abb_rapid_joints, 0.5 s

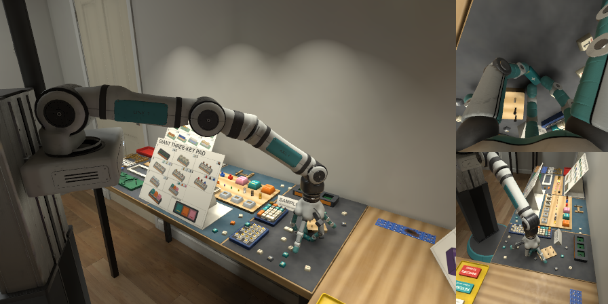R joints 5 90 36 0 54 -116, 760 -64 15, 0 0 -100, -36 93 0, 29, tips 0 -21 147, 112 -36 130, 14 19 146, -13 18 147, -109 -36 133. Torso joints 872. Base. Camera 255 -787 644, 26 90 -34, 96 -29 -2
MoveAbsJ [5.3,90.3,36.0,0.1,53.8,-116.5], vmax, fine, tool0;
g_MoveTo 29.0;
Set_thumb [0.0,-21.4,146.7];
Set_index [112.0,-36.3,129.8];
Set_middle [14.1,18.7,146.5];
Set_ring [-13.4,18.2,146.7];
Set_little [-109.2,-35.7,132.5];
Set_torso [871.8];
Set_base [0.0,0.0,0.0];

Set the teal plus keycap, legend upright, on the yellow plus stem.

MoveAbsJ [5.3,89.6,37.0,0.2,53.6,-116.5], vmax, fine, tool0;
g_MoveTo 26.3;
Set_thumb [0.0,-20.1,146.2];
Set_index [110.0,-35.3,131.8];
Set_middle [13.5,18.7,146.0];
Set_ring [-12.2,17.4,146.1];
Set_little [-111.7,-35.9,130.0];
